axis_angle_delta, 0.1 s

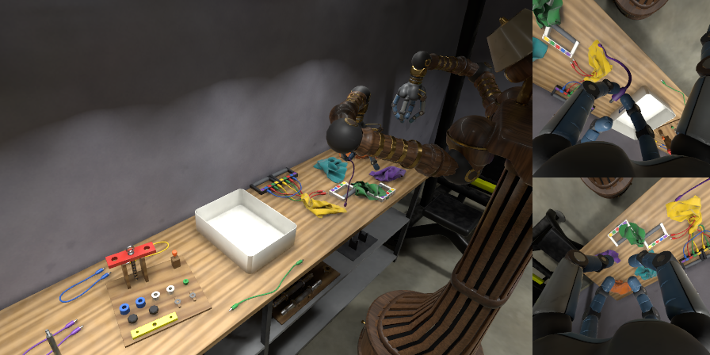R 507 -212 486, 1 0 -100, 99 14 1, 44, tips 0 -32 178, 31 0 179, 0 31 178, -32 0 179. L 532 215 401, 0 0 -100, -100 8 0, 163, tips 0 148 155, 17 0 179, 0 -34 132, -11 0 176. Base. Camera -186 1469 1170, 59 -60 -54, -69 -72 5

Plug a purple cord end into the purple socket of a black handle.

right position: 0.0 0.0 0.0; rotation: -1.00 -0.01 0.02 0.1; gripper: 4.4; thumb: 0.0 0.0 0.0; index: 0.0 0.0 0.0; middle: 0.0 0.0 0.0; ring: 0.0 0.0 0.0
left position: 0.2 1.2 0.0; rotation: 0.17 -0.03 0.98 3.9; gripper: 16.3; thumb: 0.0 0.0 0.0; index: -1.1 0.0 -0.6; middle: 0.0 0.0 0.0; ring: 1.3 0.1 -0.8
base: 0.0 0.0 0.0
